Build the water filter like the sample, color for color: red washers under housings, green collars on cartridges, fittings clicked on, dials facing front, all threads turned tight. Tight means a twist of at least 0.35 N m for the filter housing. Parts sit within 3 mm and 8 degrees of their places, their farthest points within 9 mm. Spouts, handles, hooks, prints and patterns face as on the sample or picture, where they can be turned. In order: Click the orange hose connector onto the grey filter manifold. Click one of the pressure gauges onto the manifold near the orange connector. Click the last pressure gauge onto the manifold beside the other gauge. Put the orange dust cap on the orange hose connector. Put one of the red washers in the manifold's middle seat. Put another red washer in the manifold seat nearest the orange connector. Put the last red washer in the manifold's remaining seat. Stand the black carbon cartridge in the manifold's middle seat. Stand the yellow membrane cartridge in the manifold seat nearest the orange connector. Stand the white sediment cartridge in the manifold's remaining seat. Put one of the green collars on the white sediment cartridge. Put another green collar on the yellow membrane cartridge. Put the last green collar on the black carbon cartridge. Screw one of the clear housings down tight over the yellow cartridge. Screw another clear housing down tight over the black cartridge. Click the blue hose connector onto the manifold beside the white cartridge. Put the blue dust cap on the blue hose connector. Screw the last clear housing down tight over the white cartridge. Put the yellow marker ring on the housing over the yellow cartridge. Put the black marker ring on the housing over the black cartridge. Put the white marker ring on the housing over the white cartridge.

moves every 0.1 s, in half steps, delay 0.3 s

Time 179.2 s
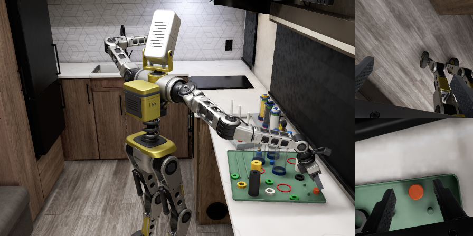C522 R646702561545589501502500400054e551639570 L464642799500600500568500427110e399592769

R500530500
R499536502
R500530500
R500518500
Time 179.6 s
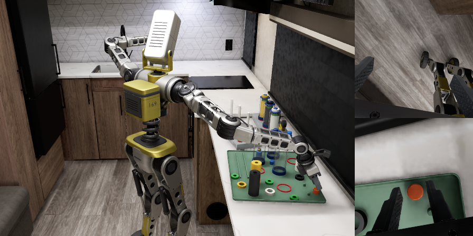C522 R646706561545589501502500400035e552640571 L464642799500600500568500427110e399592769

R500508500
hold
hold
hold
